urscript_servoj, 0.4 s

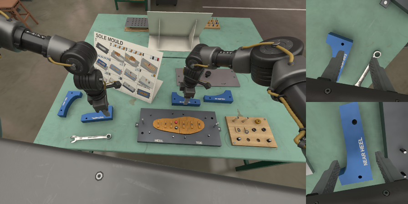R joints 83 4 -119 66 -61 5 59, 574 -103 862, 0 -1 -100, -99 -10 0, 68. L joints 96 40 -123 128 -64 -13 -73, 391 273 948, 0 0 -100, -92 -40 0, 48. Torso joints 837. Base. Head 9 59. Camera 118 11 1517, 52 8 -85, 15 -99 0
servoj([1.4462, 0.0778, -2.0734, 1.1463, -1.0579, 0.0861, 1.0222]) # right
rq_move(98) # right
servoj([1.6789, 0.6921, -2.1384, 2.2290, -1.1135, -0.2285, -1.2752]) # left
rq_move(143) # left
set_torso([0.837])
set_base([0.000, 0.000, 0.0000])
set_head([0.1549, 1.0213])

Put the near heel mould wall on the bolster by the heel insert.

servoj([1.3792, 0.0619, -2.0999, 1.0583, -1.0118, 0.0794, 0.9719]) # right
servoj([1.6788, 0.6930, -2.1386, 2.2298, -1.1134, -0.2291, -1.2754]) # left
set_base([0.000, 0.000, 0.0001])
set_head([0.1539, 1.0213])
